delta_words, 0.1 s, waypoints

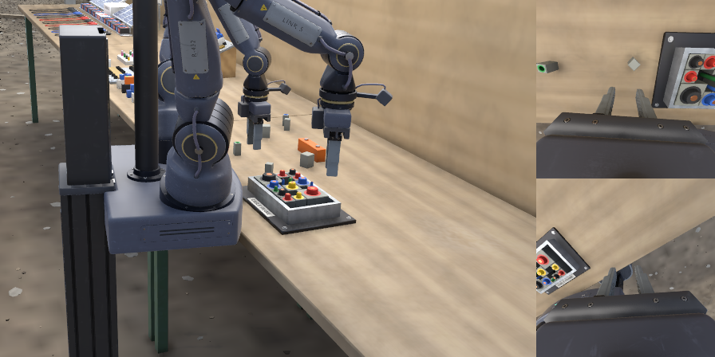R 146 451 1280, 0 100 0, -3 0 -100, 33. L -10 585 1824, 0 100 0, 37 0 -93, 37. Base. Camera 1534, 2 35 94, 100 -5 0

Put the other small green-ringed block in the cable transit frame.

R right 0 L left 32 down 1 away 113 cw 2 B500500500
